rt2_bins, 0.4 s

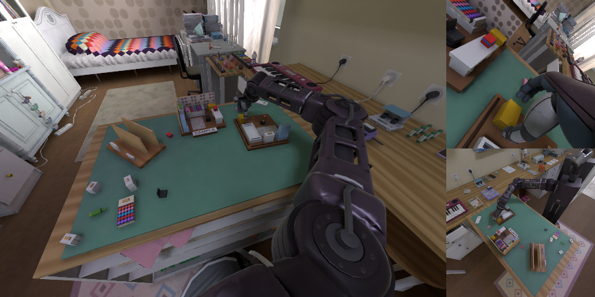R 532 -511 67, -1 -2 -100, 91 -41 -1, 49, tips 12 8 104, 20 70 106, 5 70 105, -9 34 52, -18 33 47. Base. Head -38 46. Camera 114 -74 465, 55 -41 -73, -62 -79 -1

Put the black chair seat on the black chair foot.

0 128 128 136 128 128 128 105 128 129 128 128 128 128 128 128 128 128 128 130 128 128 129 128 128 128 128 128
